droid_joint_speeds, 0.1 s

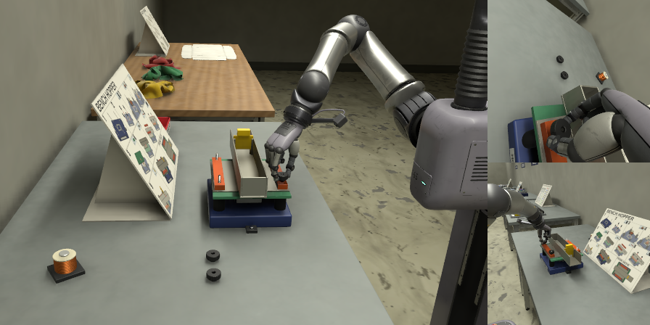R joints 148 44 44 129 -82 -38 40, 420 -39 111, -1 -1 -100, 80 60 -1, 10, tips 15 24 104, 12 56 105, 5 37 54, -8 35 48. Torso joints 634. Base. Camera 612 885 522, -11 -92 -38, -99 10 4

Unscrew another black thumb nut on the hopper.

[-0.87, 0.20, 0.75, -0.61, 1.30, -0.56, -2.81, 1.00, -0.003, -0.020, 0.002, -0.010, 0.013, 0.012, 0.000, 0.000, 0.000, 0.000, 0.000, 0.000, 0.000, 0.000, 0.000, 0.00]
